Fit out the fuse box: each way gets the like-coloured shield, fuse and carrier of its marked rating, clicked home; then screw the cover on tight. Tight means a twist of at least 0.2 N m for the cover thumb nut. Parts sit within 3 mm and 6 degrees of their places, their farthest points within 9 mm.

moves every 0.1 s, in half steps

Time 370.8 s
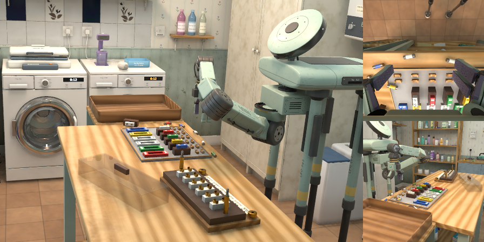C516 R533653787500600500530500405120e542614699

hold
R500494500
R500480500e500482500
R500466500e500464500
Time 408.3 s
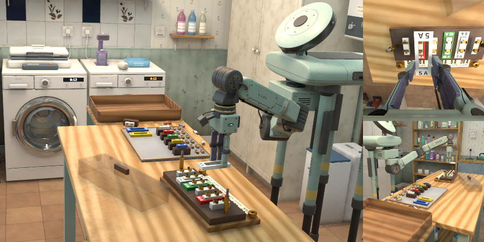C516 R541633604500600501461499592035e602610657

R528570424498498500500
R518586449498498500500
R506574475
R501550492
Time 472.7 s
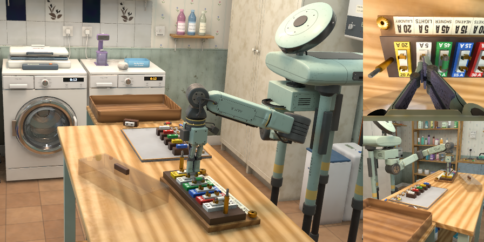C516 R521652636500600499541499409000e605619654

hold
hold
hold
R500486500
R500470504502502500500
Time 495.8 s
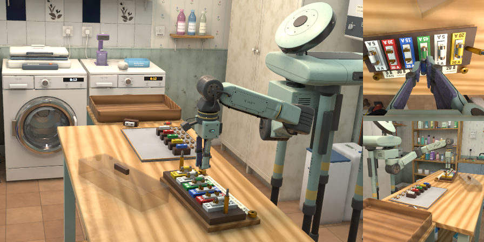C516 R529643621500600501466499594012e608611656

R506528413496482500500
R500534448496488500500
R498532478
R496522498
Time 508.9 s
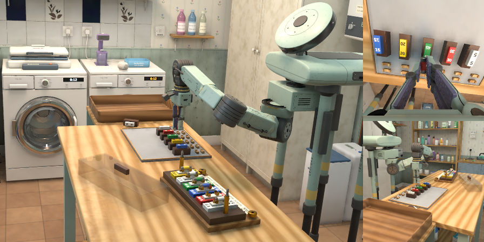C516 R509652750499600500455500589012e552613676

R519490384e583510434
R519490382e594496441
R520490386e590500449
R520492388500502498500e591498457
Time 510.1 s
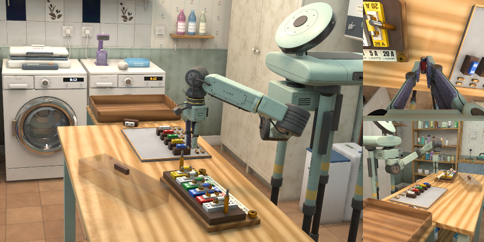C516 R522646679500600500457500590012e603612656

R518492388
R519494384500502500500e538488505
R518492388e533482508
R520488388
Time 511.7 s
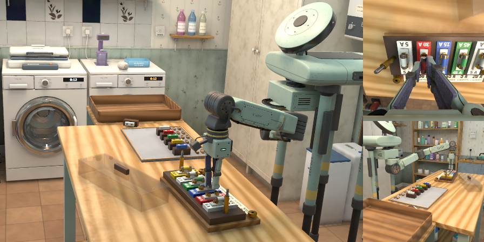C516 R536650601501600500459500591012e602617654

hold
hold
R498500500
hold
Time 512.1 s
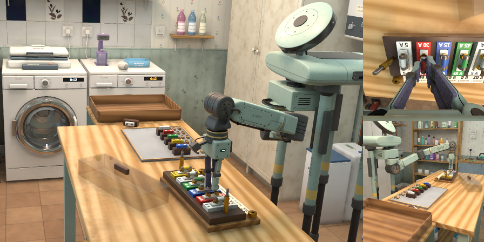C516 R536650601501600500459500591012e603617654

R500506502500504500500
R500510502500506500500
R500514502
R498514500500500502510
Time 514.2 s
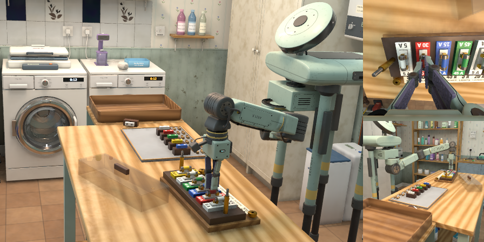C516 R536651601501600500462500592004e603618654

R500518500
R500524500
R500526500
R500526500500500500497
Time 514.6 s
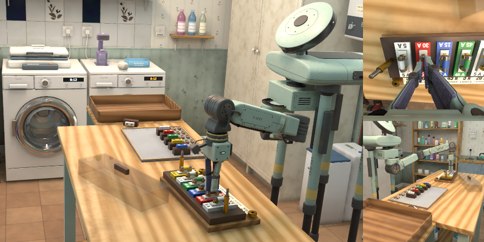C516 R536652601500600499462501592003e604619654

hold
R500520500
R500512498
R498506498502500500504
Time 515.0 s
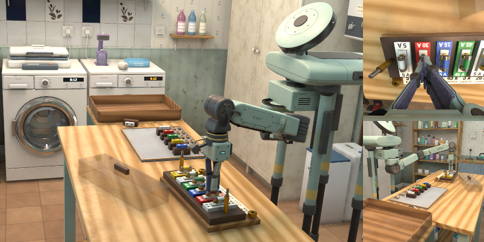C516 R536652601500600499462501592000e604618654

R498500498502500500497
hold
R498500500500502500507
R500500500500500500497
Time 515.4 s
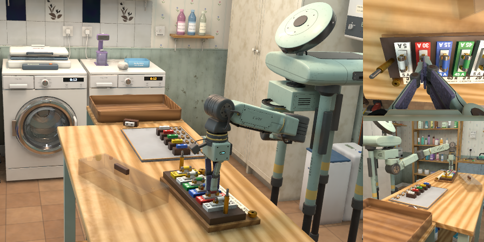C516 R536652601500600500462500592000e604618654

R500500500500500500507
hold
hold
R500490500
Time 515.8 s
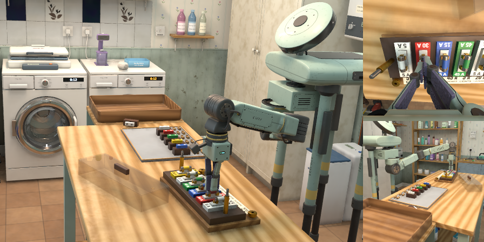C516 R536652601500600500462500592002e604618654

R500474502502498500500
R493454519504494500500
R483438543508490497540
R471442572510488497540
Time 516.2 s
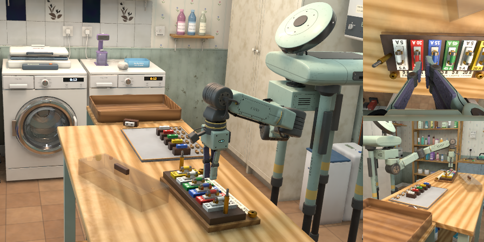C516 R534642607501600504457497590011e601614655

R461460595512486497540
R456478610514486495540
R456490612514486495540
R456498612514486495540e495480508
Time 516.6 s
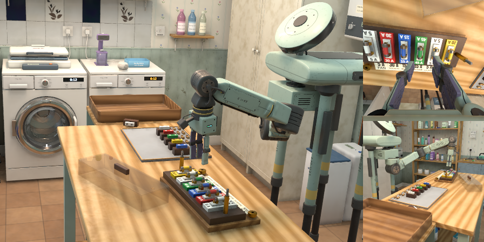C516 R525638629503599512449491585045e599611656

R454504616514486495539e495480510
R454506614514486495500
R454508614514486495500
R454506614514484495500
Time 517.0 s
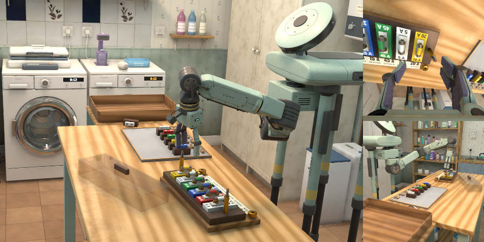C516 R516639651505598521440487579080e596608658

R454506614514484495500
R454506616514486495500
R454506614514486495500
R456506612514486495500e456510505
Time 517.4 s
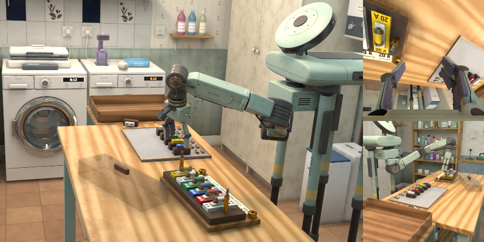C516 R506640675506595530431483571079e590608659

R454506614514486493500e450512508
R452508614514486493500
R454506610512486493500
R456506612512488493500
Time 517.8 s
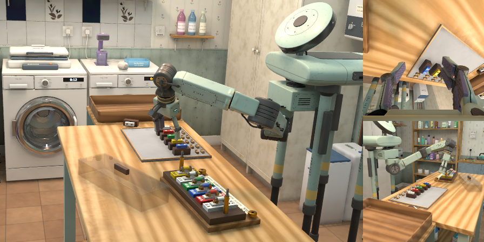C516 R497641698508592538424481562079e579609662

R454506614514488493500
R456506610514486493500
R456506610511486491500
R456504612511488491500
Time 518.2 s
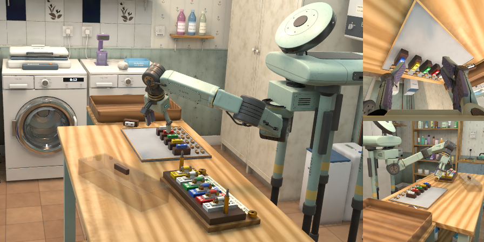C516 R488642721510588546418482554079e567609667

R454506612511488491500
R454506610512486493500e436516535
R456506610511486491500e437520537
R456506612511488491500
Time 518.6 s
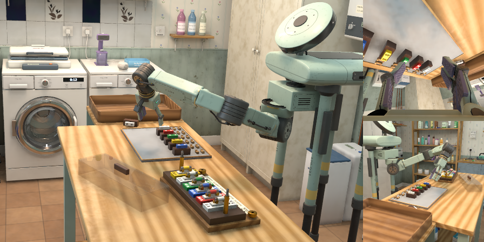C516 R478643743512583554412484544079e554612675

R454506612511488491500
R454504612511488491500
R454504612513488491500
R454506612513488489500
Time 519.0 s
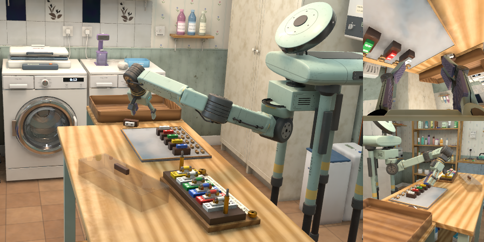C516 R469644767513578562408487536079e541614686

R454506612511488489500
R456508610509488489500
R454508614511488489500
R454514610511488489500
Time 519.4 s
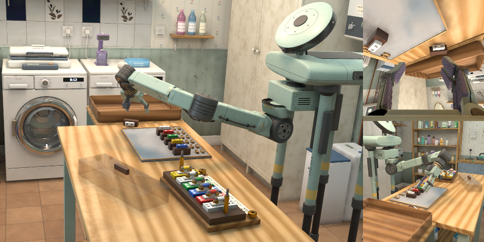C516 R460646790515572568404493528079e529618702

R456520610511488489500
R459532599511490491500
R464546587509490491500
R474550556508492493500
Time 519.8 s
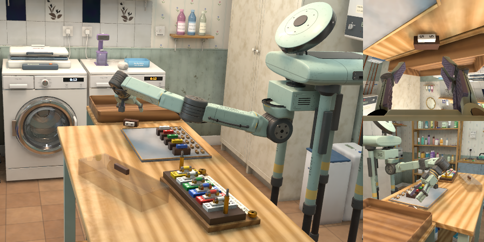C516 R452653809516566574402499521079e521625719

R488544525506496496500
R496528502
hold
R500502498
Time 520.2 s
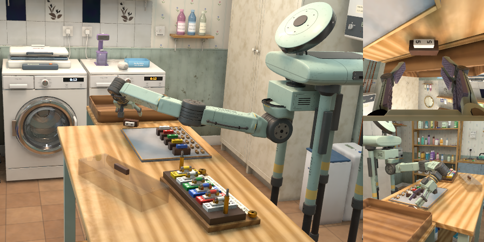C516 R451658811516564575402500520079e520629721

hold
hold
R498508500500498500500
R500518500
R500532500
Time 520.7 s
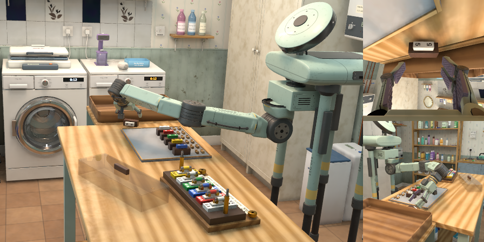C516 R451660811515564575402500520079e520630720

R500542500
R500542500498498500500
R500530500
R500514500
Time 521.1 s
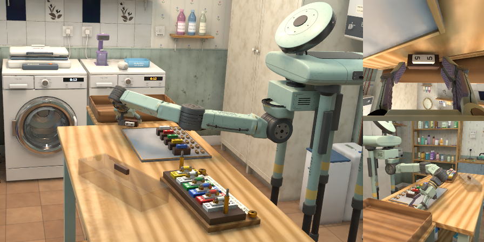C516 R451667811514565575402500519079e520633719

R500506500
hold
R500500500500500500479
hold
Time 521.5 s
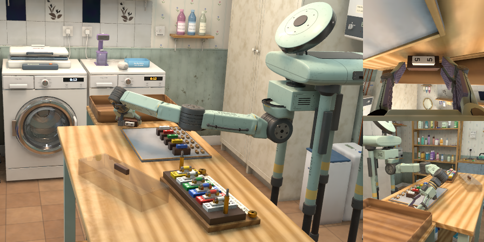C516 R451668811514565575402500519077e520633718

hold
hold
hold
hold
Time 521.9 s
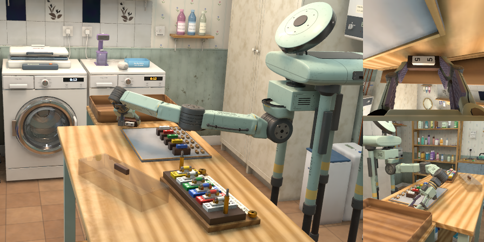C516 R451668811514565575402500519068e520633719

hold
hold
R500496500
R500484500
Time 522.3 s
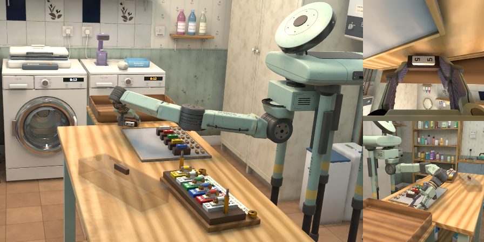C516 R451667811514565575402500519067e520633719

R502466494494500500500
R507448481482498501500
R513438461470496502500
R523450436462494503500
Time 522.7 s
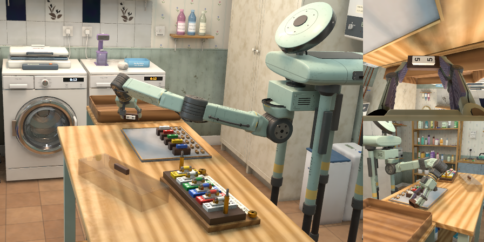C516 R453657806512575565401502517067e521624719

R530466416458494503500
R535482407458494503500
R535486407458494503500e531456462
R535488407458492503500e523480460
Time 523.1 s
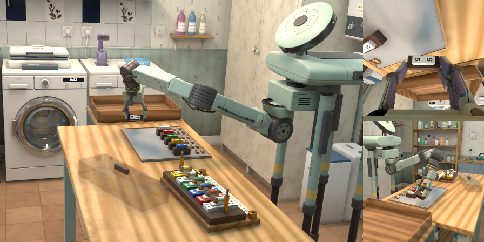C516 R460653787507591541401503511067e528610711

R533486407460492503500e521494458
R533486407460492503500e517500461
R535486409460492505500e515500465
R535488409458492505500e524484468
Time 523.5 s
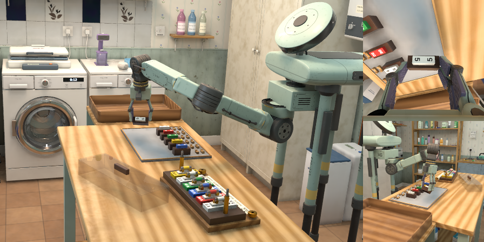C516 R467650768501599515400501503067e533609702

R532488413464494505500
R530486418476494502500
R532486415488492501500e540488449
R537486407496492500500e543512431
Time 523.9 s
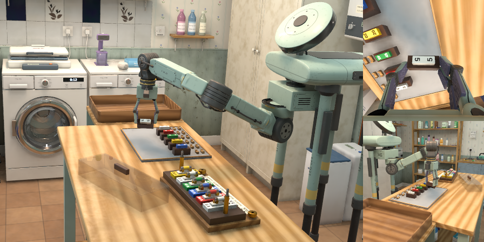C516 R474648751499600500400499498067e540604695

R542484395500490500500e552516422
R544482388500490498500e563506425
R544482388500490498500e567498433
R542482391500490498500e570498441
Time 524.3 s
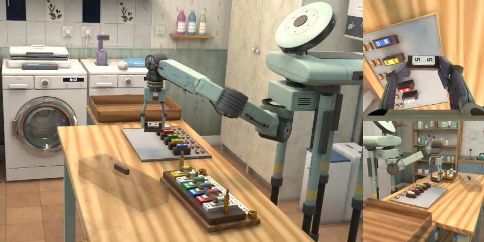C516 R483644728499600500400499491067e553606679

R544482390500488498500e572500444
R544482388500488498500
R544482388500490500500
R544482388500490500500
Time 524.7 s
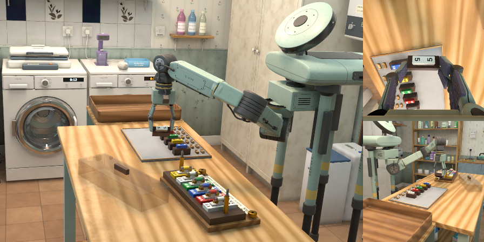C516 R492640705499600500401499483067e568606668

R544482390500490498500
R544482388498490498500e570494475
R542482391498490498500e567496479
R544482388498488500500e563498481
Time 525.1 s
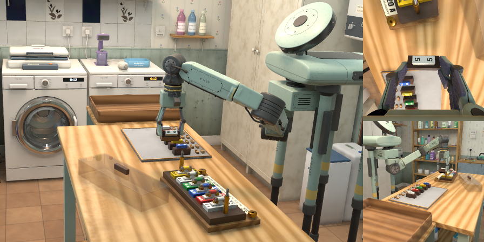C516 R501637683499600500403499476067e583606662

R542484391500488500500
R544484388500490500500
R544482390500490498500
R542482395498490500500
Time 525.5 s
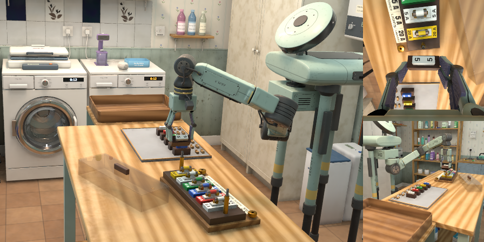C516 R510633660500600500405500469067e593606659

R537486407496490498500
R527490430486494495500
R518496450475496490500
R515504459467496484500
